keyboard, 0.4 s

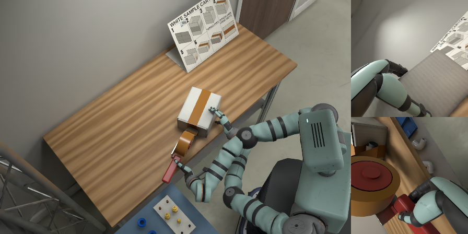R -41 1324 523, -70 -17 69, 9 94 32, 18, tips 10 23 104, 14 55 105, 4 52 105. L 142 1354 769, -61 45 65, 31 89 -33, 78, tips 13 6 105, 18 -85 105, 4 -85 105. Base. Camera 1419, -3 87 49, 100 4 0

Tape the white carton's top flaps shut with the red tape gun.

R> a1 r9 w3 k3 j1 x16 thumb -2 -2 2 middle -1 1 1 L> x15 index 0 0 -1
